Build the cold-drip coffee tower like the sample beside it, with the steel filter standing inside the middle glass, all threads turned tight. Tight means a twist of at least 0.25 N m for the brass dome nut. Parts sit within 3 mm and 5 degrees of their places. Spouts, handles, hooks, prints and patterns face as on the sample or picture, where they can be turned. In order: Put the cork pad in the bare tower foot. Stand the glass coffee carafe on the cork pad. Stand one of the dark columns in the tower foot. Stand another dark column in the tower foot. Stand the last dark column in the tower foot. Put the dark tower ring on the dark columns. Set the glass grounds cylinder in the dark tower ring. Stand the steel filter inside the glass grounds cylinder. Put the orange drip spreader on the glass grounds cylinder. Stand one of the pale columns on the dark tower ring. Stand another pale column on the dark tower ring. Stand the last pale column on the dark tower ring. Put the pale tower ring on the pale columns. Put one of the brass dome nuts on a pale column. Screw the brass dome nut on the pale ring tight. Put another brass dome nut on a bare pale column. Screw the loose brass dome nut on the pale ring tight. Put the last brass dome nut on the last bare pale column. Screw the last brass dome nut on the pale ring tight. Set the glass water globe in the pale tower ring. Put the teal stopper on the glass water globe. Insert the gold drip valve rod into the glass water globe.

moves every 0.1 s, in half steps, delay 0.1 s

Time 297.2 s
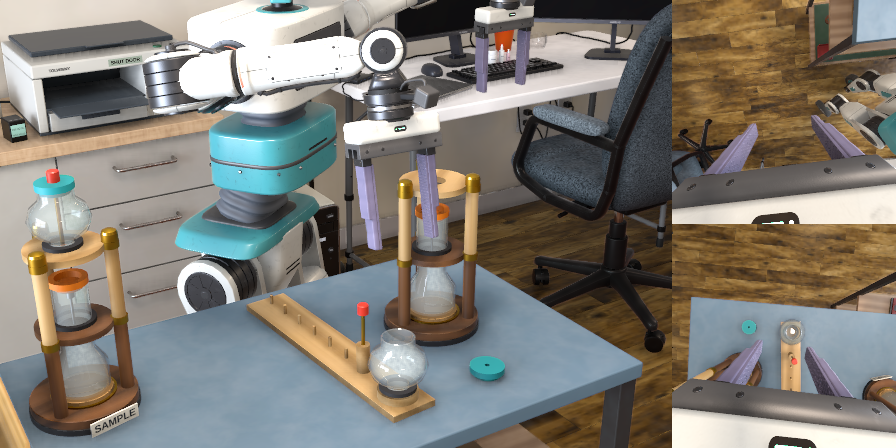C523 R522643551510598480410500456080e442588577 L588639756500600501415500447100e549593815

R492588460496500499500
R496586476496500499500
R499566490
R500542497
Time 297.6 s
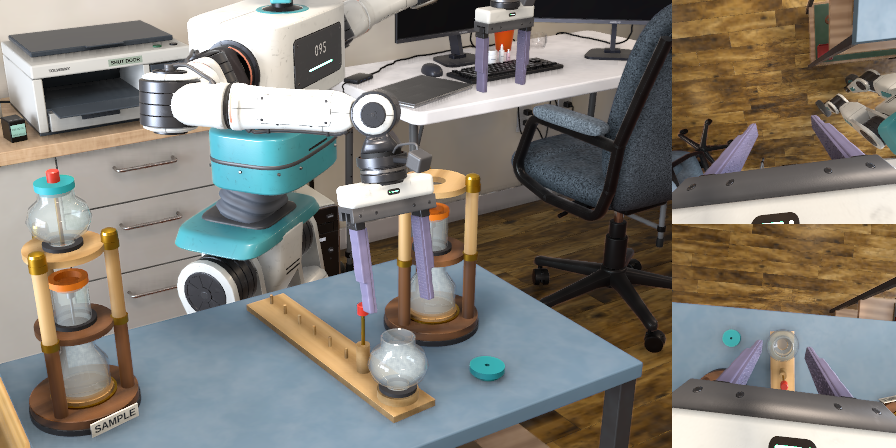C523 R520662542511597477410500456080e440595575 L588639756500600501415500447100e549593815

R500520500
hold
hold
hold
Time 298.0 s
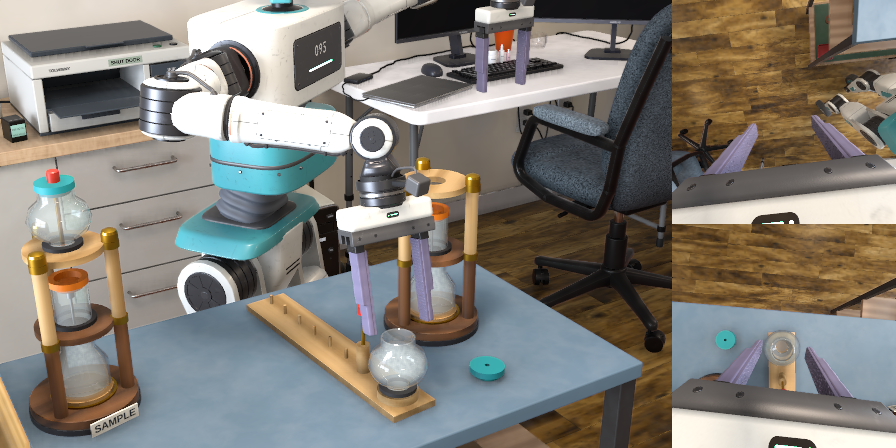C523 R520668541511597477410500457080e440596575 L588639756500600501415500447100e549593815

hold
R501508501
R501518501
R500526500
R500528500500502500500
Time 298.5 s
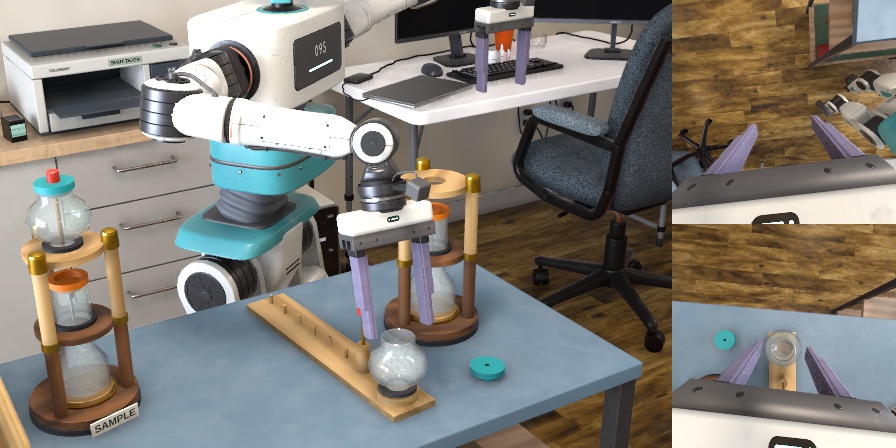C523 R520670542511597477410500457080e440597575 L588639756500600501415500447100e549593815

R501524499
R500518500
R500510500
hold
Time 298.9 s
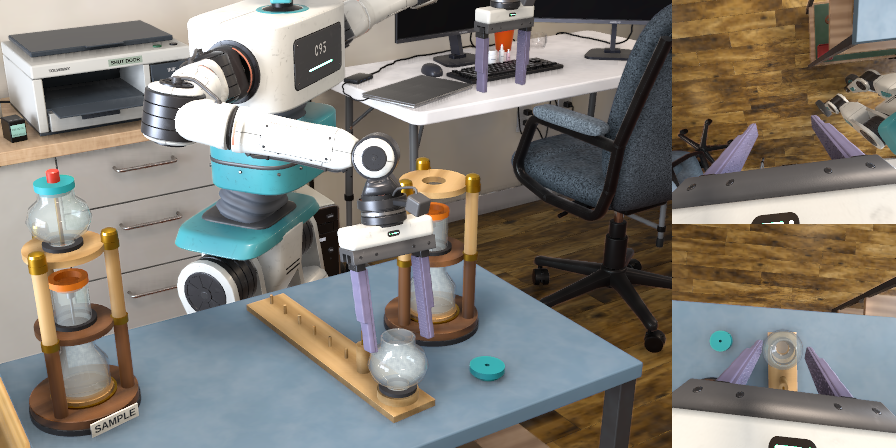C523 R520675541511597477410500457080e441598575 L589639756500600501415500447100e549593815

hold
R500498500500500500460
hold
R500500500
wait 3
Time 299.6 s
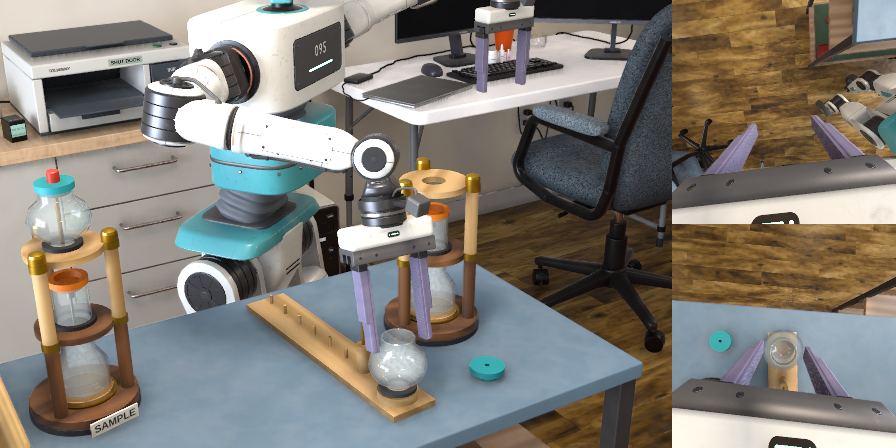C523 R520675541511597477410500457063e441598575 L588639756500600501415500447100e549593815

hold
hold
R500498500
R500488500
R501474501
